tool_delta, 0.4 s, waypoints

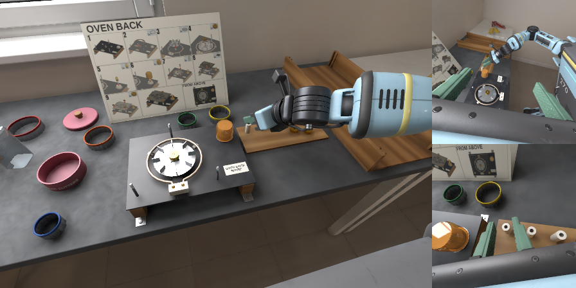R 109 408 463, -41 68 61, 83 1 55, 29. L -296 67 235, 92 33 24, 25 0 -97, 110. Base. Head -14 49. Camera 1286, 0 75 66, 100 0 0

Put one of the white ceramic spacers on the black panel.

R476499533 L500500500 B500500500
